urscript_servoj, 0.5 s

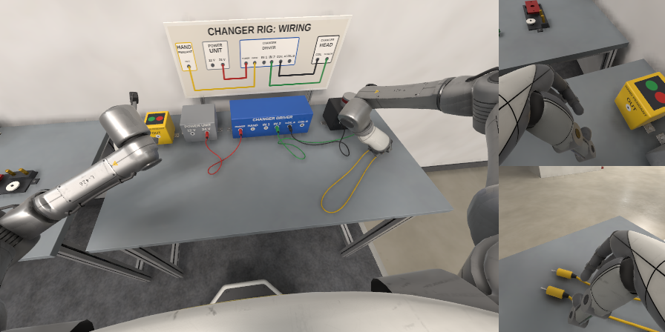R joints 72 63 -102 70 -113 85 2, 605 -570 41, 35 -38 -85, -78 -63 -4, 10, tips 17 32 122, 18 70 123, 7 47 80, -11 44 71. L joints 35 47 -44 125 23 -111 155, 623 273 145, 52 -27 -81, -9 -96 26, 10, tips 17 -32 122, 18 -70 123, 7 -47 80, -11 -43 71. Torso joints 756. Base. Head -7 53. Camera 130 -10 626, 60 -7 -80, -12 -99 0
servoj([1.2581, 1.1011, -1.7769, 1.2153, -1.9642, 1.4875, 0.0346]) # right
rq_move(231) # right
set_thumb([0.017, 0.032, 0.122]) # right
set_index([0.018, 0.070, 0.123]) # right
set_middle([0.007, 0.047, 0.080]) # right
set_ring([-0.011, 0.044, 0.071]) # right
servoj([0.6073, 0.8245, -0.7623, 2.1773, 0.4023, -1.9371, 2.7124]) # left
rq_move(230) # left
set_thumb([0.017, -0.032, 0.122]) # left
set_index([0.018, -0.070, 0.123]) # left
set_middle([0.007, -0.047, 0.080]) # left
set_ring([-0.011, -0.043, 0.071]) # left
set_torso([0.756])
set_base([0.000, 0.000, 0.0000])
set_head([-0.1202, 0.9229])

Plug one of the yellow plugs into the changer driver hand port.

servoj([1.2085, 1.0337, -1.7609, 1.0160, -1.9612, 1.4149, -0.0615]) # right
rq_move(224) # right
set_thumb([0.017, 0.030, 0.122]) # right
set_index([0.018, 0.071, 0.123]) # right
servoj([0.6075, 0.8241, -0.7625, 2.1775, 0.4022, -1.9380, 2.7129]) # left
rq_move(231) # left
set_middle([0.007, -0.047, 0.079]) # left
